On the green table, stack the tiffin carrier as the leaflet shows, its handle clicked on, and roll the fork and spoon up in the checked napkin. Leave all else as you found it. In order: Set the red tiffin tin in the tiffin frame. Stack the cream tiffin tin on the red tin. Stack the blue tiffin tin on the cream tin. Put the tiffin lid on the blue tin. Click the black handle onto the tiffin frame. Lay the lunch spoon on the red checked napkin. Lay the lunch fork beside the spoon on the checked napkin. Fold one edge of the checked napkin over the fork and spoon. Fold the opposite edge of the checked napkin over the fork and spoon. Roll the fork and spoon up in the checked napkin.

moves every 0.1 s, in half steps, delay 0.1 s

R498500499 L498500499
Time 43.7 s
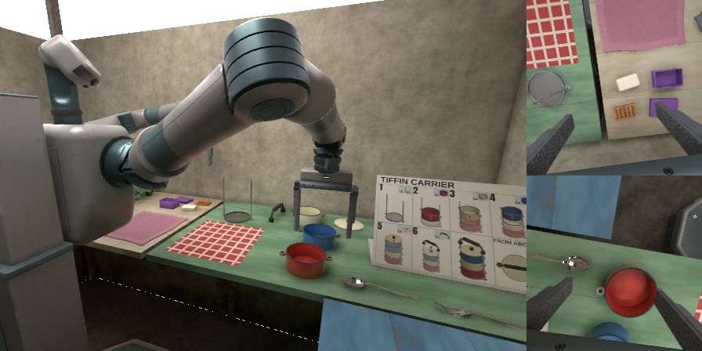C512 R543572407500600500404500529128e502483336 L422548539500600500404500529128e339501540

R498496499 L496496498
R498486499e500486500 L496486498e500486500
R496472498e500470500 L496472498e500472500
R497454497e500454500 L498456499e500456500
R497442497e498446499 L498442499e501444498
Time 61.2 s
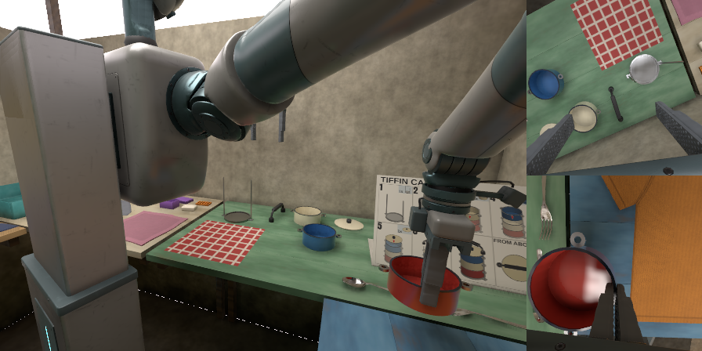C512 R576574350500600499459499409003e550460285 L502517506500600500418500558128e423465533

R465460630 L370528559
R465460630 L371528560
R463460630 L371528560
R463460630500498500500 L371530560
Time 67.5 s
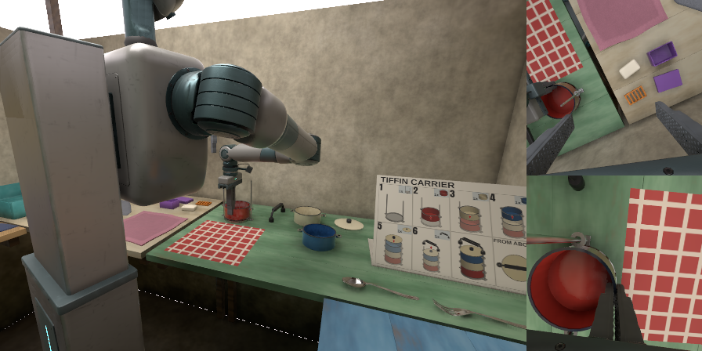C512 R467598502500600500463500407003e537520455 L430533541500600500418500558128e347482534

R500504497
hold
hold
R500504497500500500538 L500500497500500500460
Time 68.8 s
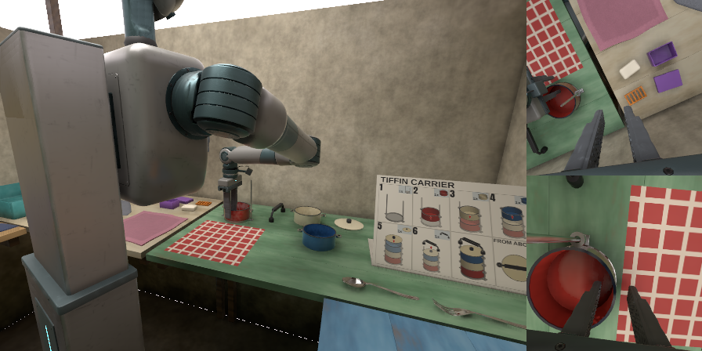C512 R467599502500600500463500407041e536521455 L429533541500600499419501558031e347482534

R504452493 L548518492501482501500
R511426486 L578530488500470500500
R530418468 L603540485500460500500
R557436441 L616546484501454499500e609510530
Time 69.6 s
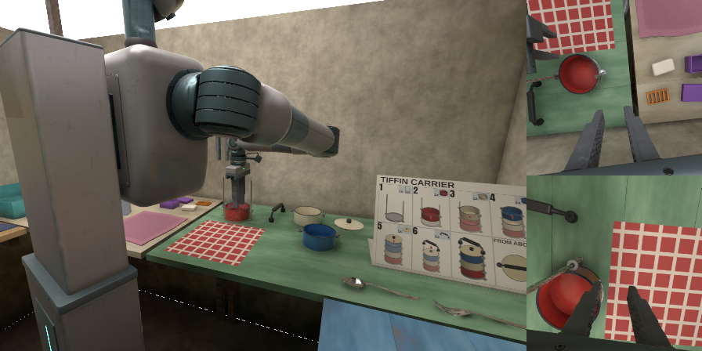C512 R476584493500600501463501407041e552512448 L453542538500600500404500528031e372484541

R595488397 L620550477501450499500
R595490397 L619552472501450499500
R594488399 L619550470501450499500
R595488400 L618550462501450499500
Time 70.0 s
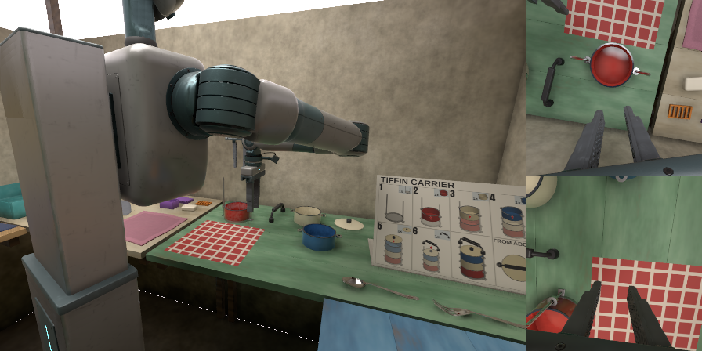C512 R494581474500600501463501407041e568509432 L476551534499600500400499496031e392487542

R592488400 L616550458501450499500
R591488404 L613550453501450499500
R578490417 L611550447501450499500
R560492435 L609550443501450499500
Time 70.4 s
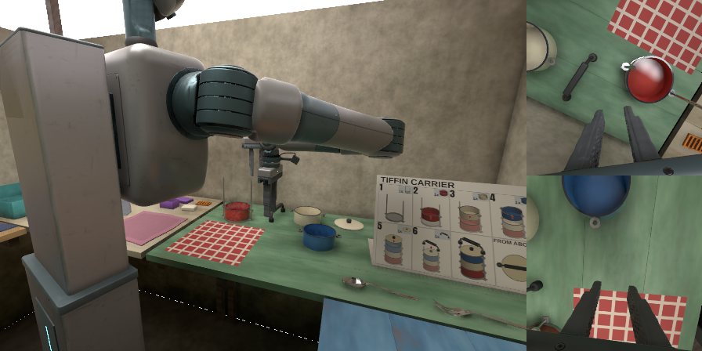C512 R510579458500600501463501407041e581506411 L496560528499600500406499467031e412492539

R537496458 L606550437501452499500
L604550434500452497500
R506500492 L599550430500450497500
L597550427500450497500
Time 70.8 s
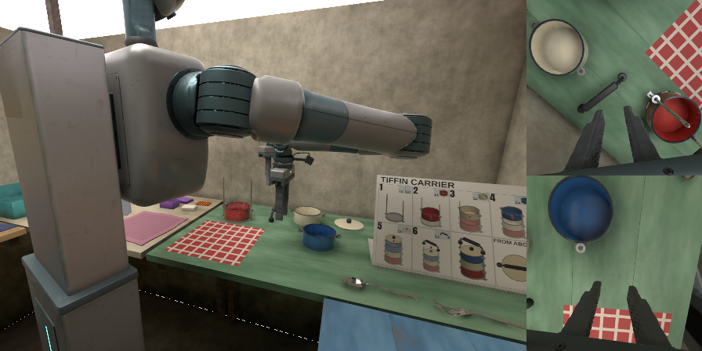C512 R518578450500600501463501407041e586505399 L512567520499600500417499444031e431497533

L597548424501450499500
L597550424501450499500
L594550424501450499500
L591554427501452499500
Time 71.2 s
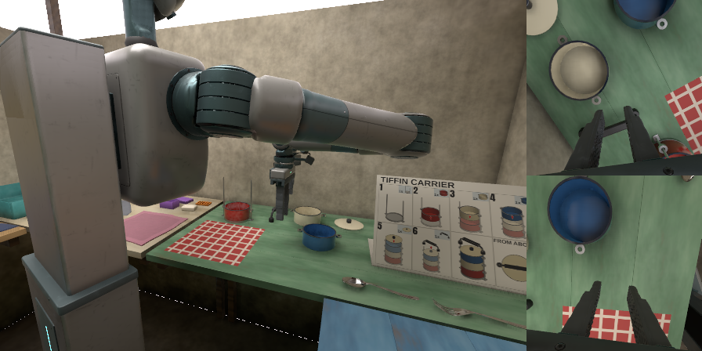C512 R519578449500600500463500407041e587504399 L531576506499600500439499421031e448502523

L577554438501458499500
L557548455501468499500
L534538472501480499500
L516520487500490497500
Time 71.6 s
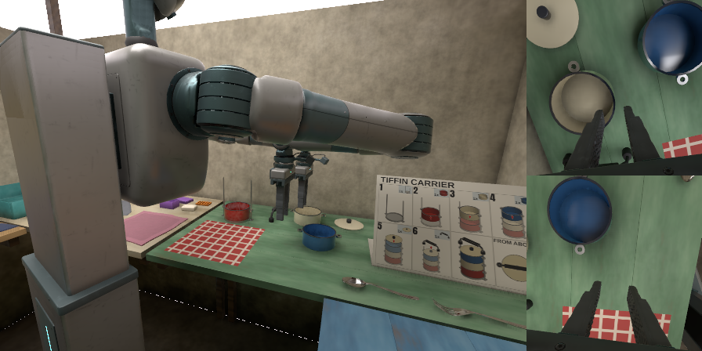C512 R519578449500600500463500407041e587504399 L544585495499600500461499408031e462508510

hold
L499502499
hold
hold
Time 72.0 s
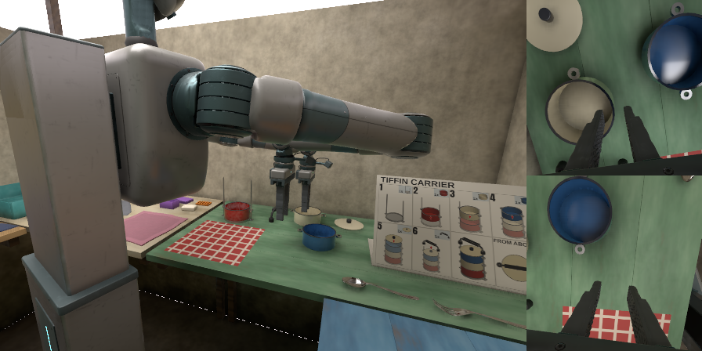C512 R519578449500600500463500407041e587504399 L547588494500600500465500406031e464510508

hold
hold
R496502501 L496500501
hold
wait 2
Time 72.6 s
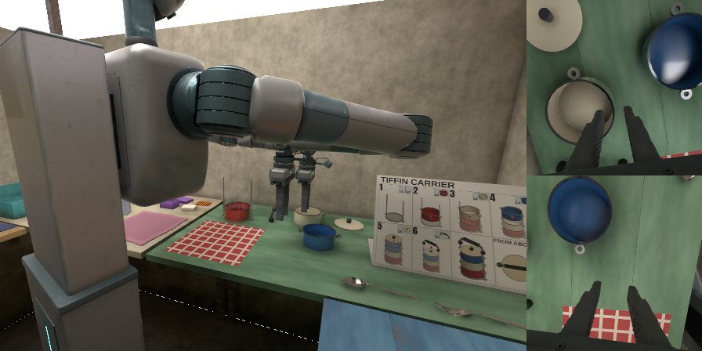C512 R519578449500600500463500407041e586505399 L547588494500600500465500406031e463510509

hold
L497512500
L497526500
L497548500
R497500500 L497560500
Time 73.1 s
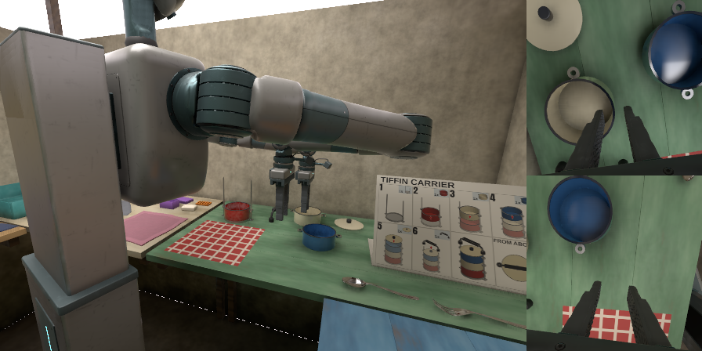C512 R518578449500600500463500407041e586505399 L546589494500600500465500406031e463511508

L497558500
L497546500
L499526499
hold
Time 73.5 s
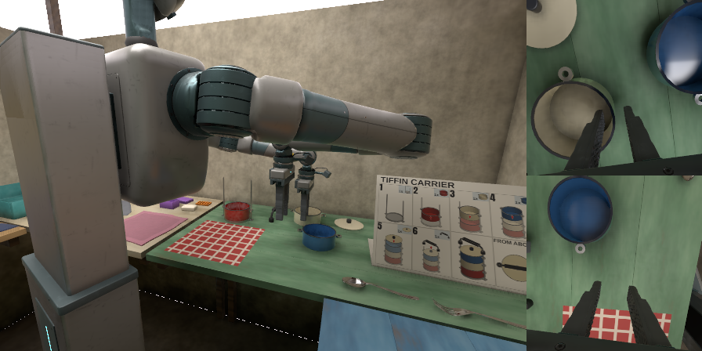C512 R518578450500600500463500407041e586505400 L546598494500600500465500406031e464516507

hold
hold
hold
L497500500500500500468
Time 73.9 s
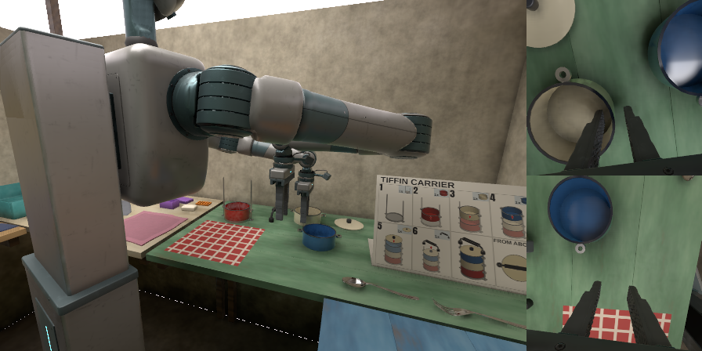C512 R518578449500600500463500407041e586505400 L546600494500600500465500406031e464516506

hold
hold
L499500499
L497492500
L496478501
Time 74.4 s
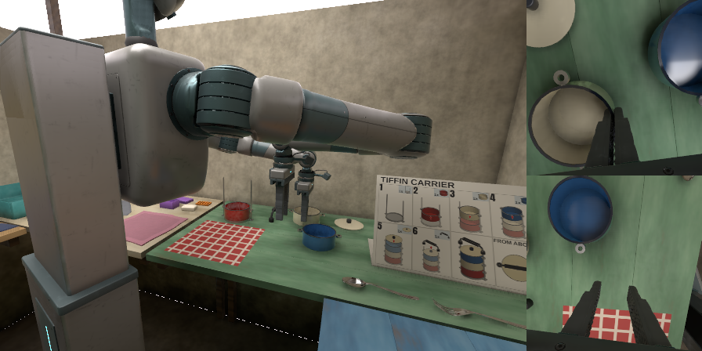C512 R518578449500600500463500407041e586505400 L546600494500600500465500406003e464516506

L484454507
L466430517
L445410529
L430402538
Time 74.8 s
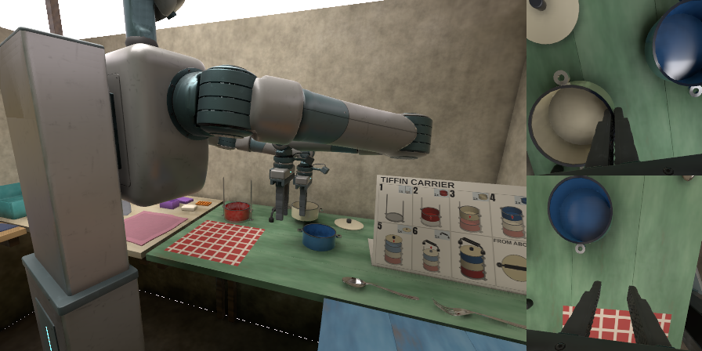C512 R518578449500600500463500407041e586505400 L543592496500600500465500406003e462513510

L422400543
L419400543
L416400543
L415402542
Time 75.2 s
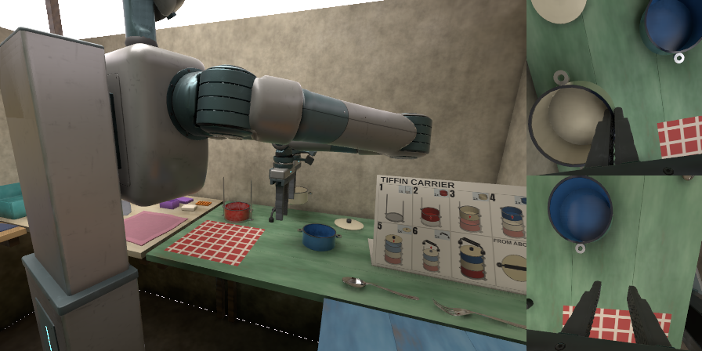C512 R518578450500600500463500407041e586505400 L531575503501600500465500406003e450504521

L409404539
L404408533
L397416526
L388424518
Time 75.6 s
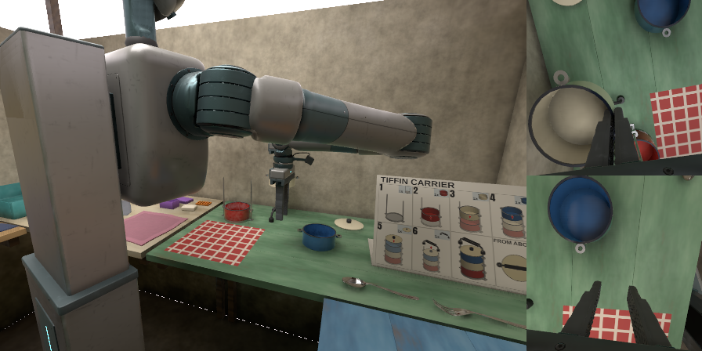C512 R518578450500600500463500407041e586505399 L516559509501600500465500406003e436494531

L381436508
L374450495
L370466482
L367480474
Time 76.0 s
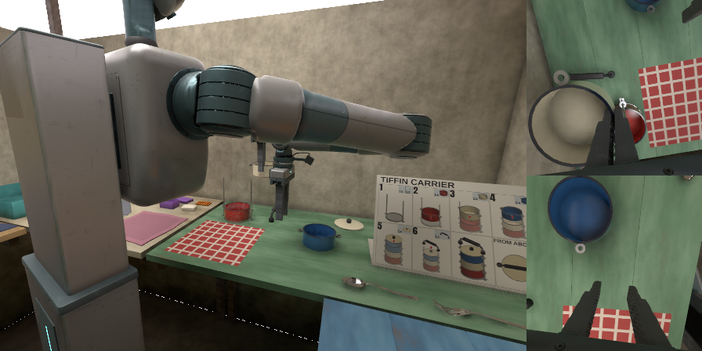C512 R518578450500600500463500407041e586505399 L500550511501600500465500406003e419488538

L369490467
L372496461
L388500464
L415502471
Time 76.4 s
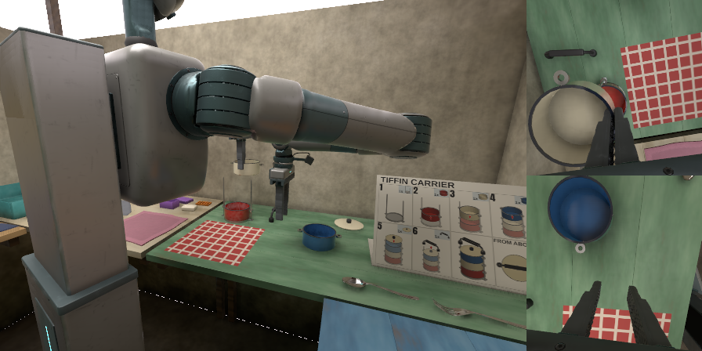C512 R518578450500600500463500407041e586505399 L478547506501600500465501406003e401487541

L446502480
L472502489e483496500
Le494494500
hold
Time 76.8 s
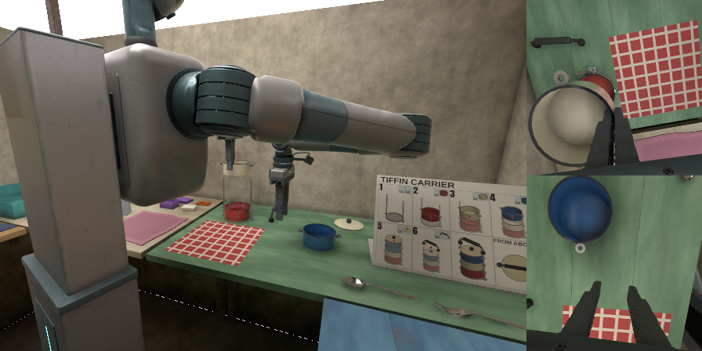C512 R518578450500600500463500407041e586505399 L467547502500600500465500406003e393488542

hold
hold
hold
hold
L496500499501504499500
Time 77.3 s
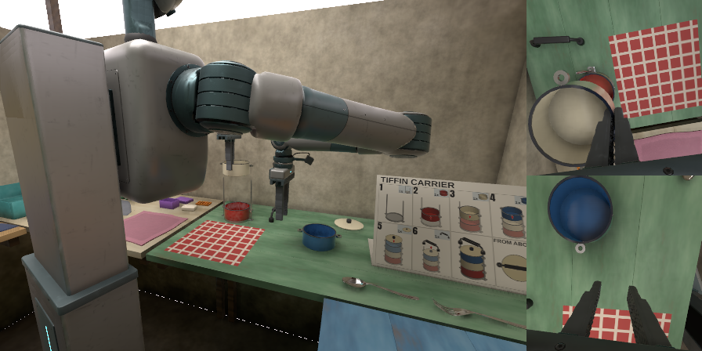C512 R518578450500600500463500407041e586504399 L467547502500600500465500406003e392487542

L494504500501508499500
L493524501500510500500
L493546501500510500500
L496564501
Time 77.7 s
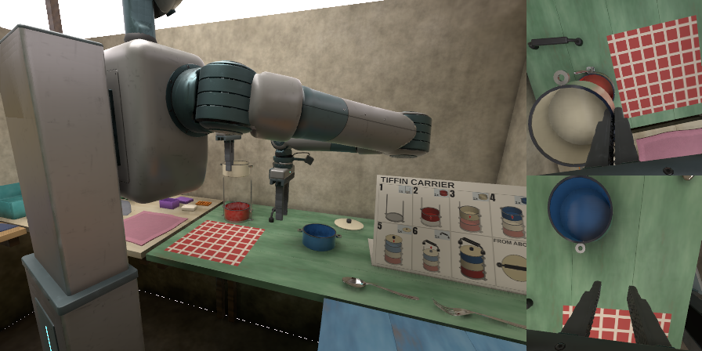C512 R518578450500600500463500407041e586504399 L466548502500600500462500407003e391488542

L497570500
L499564499
L499556499
L499552499
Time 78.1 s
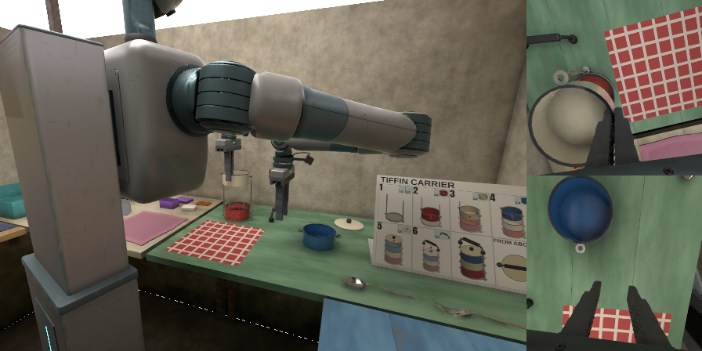C512 R518578450500600500463500407041e586504399 L466560503500600500460500409003e391495542

L497558497
L497578497
L499592499e501550493
L499596499
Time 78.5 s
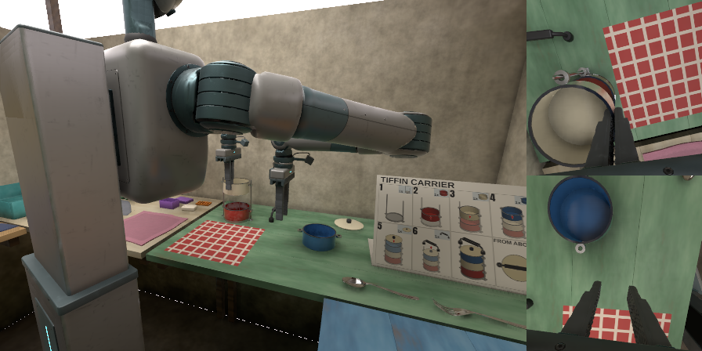C512 R518578450500600500463500407041e586504399 L466571503500600500459500409003e390501541

L499586499
L497566497
L499544499
L499524499
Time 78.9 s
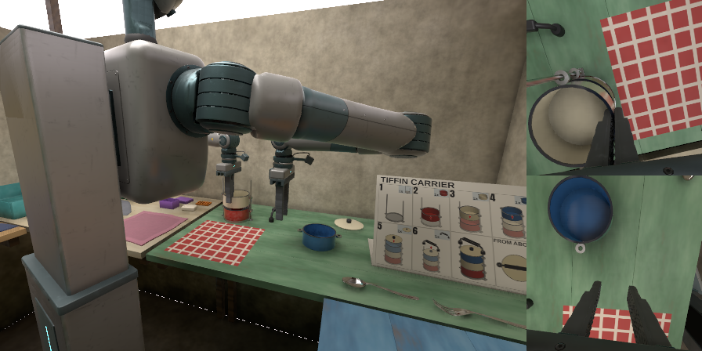C512 R518578450500600500463500407041e586504399 L466584503500600500459500409003e390509540

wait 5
L499502499
L500502497
hold
hold
R499502499500500500490 L499504499500500503539
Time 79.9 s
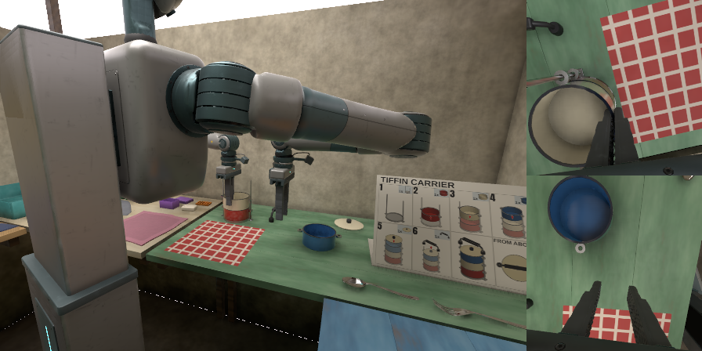C512 R518578450500600500463500407041e586504399 L466586503500600500460500409003e390511540

hold
hold
L499500499500500500500
R506502497 L499492499
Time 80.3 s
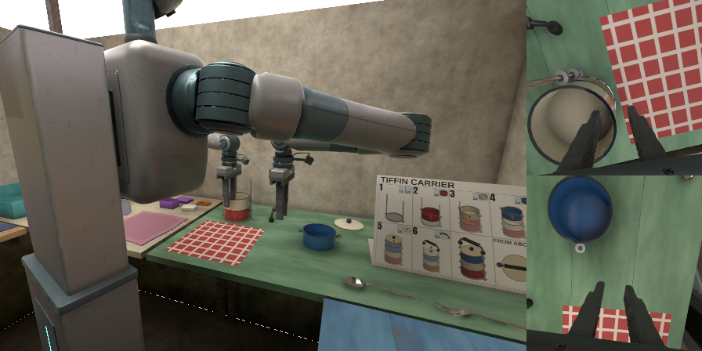C512 R518578450500600500463500407031e586504400 L466587503499600500460500409042e390511540

R517504494500498500500 L499478499
R538508490 L496454499
R564514485500496500500 L490428496
R588518481500494500500 L466426491
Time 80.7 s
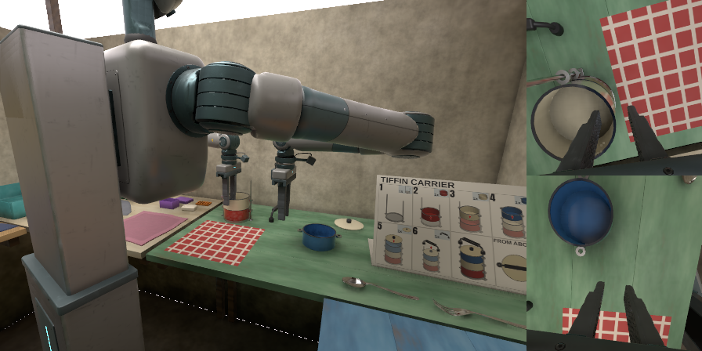C512 R520578449500600500463500407031e587504397 L465585503500600500460500409042e390509540

R605522478500492500500 L427448483
R609526477501492499500 L393480480e405480498
R606528477501494499500 L373500480e381492491
R586532479500494497500 L370510494e370492482
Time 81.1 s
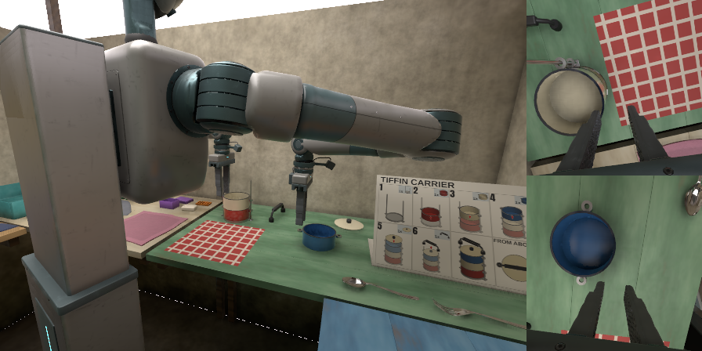C512 R537582446499600500467500406031e591503382 L456574501500600500460500409042e382504541

R557532486 L373514513e357492472
R527528493 L381516542e349484464
L389516567
R501508499 L403514584500500500500
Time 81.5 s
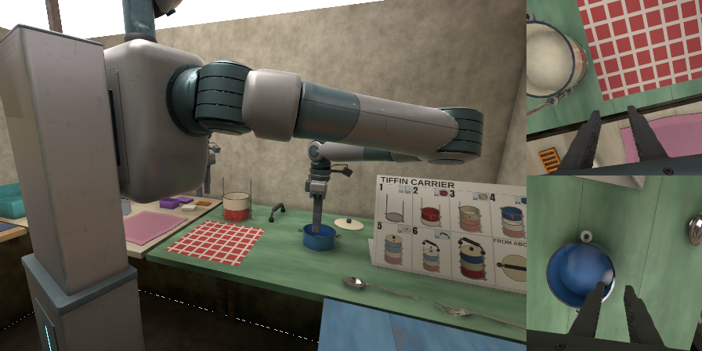C512 R548586443500600500470500405031e592503373 L438575501500600500460500409042e358502537

L416512594
R500502497 L433510586
L449508568
L469506542
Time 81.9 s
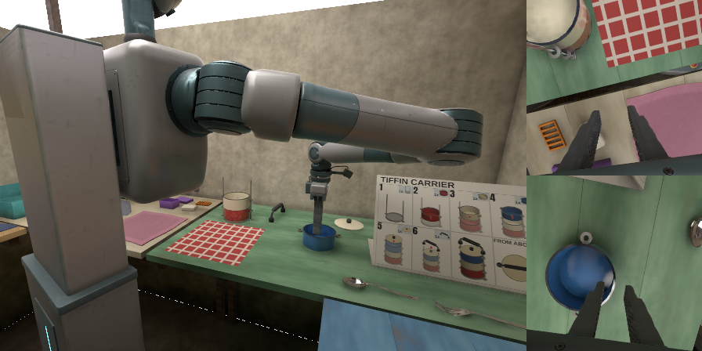C512 R549587443500600500470500405031e592504373 L420577517500600500460500409042e337499529

hold
hold
L499500501
hold
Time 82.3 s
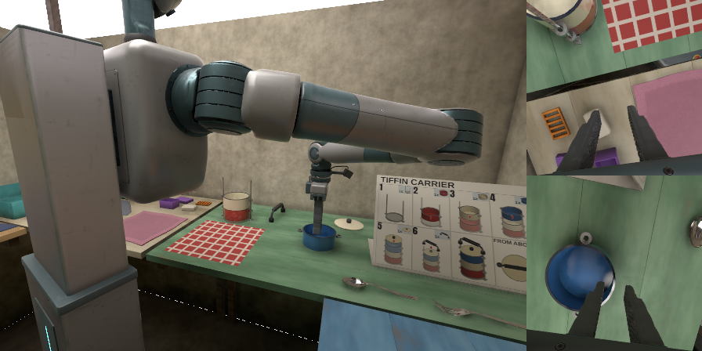C512 R549588443501600500470500405031e592504372 L416578522500600500460500409042e333498526

hold
R501512499
R501526499
R501548499
R501562499
